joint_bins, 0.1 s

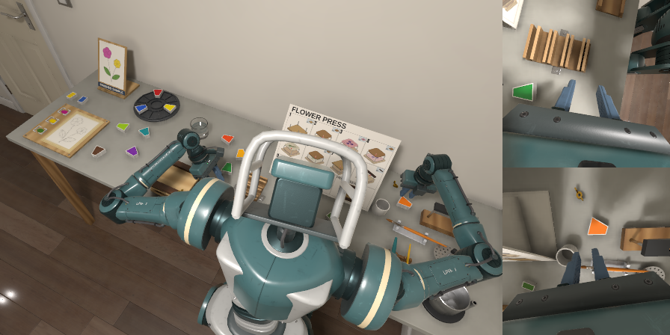R joints 76 52 -72 84 78 -88 19, 547 -321 118, 14 3 -99, 20 -98 0, 22. L joints -25 62 31 127 99 -96 -63, 281 319 110, -1 -49 -87, -100 0 1, 40. Torso joints 412. Base. Camera -286 -39 1046, 58 23 -78, 43 -90 4

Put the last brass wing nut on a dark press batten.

127 117 127 109 125 132 120 51 128 128 128 128 128 128 128 92 128 128 128 128
